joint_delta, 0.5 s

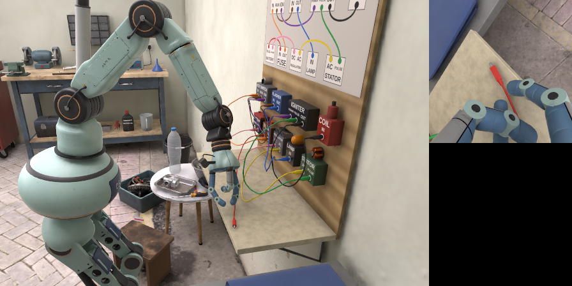R joints 17 32 111 -65 29 -65, 449 -272 56, 10 -53 -84, -25 81 -53, 26, tips 0 28 102, 15 9 146, -15 9 147. Torso joints 280. Base. Camera 329 -1035 547, 9 92 -37, 100 -9 1

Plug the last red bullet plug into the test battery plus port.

R503531473462504611501i500500500m500500500 B500500500
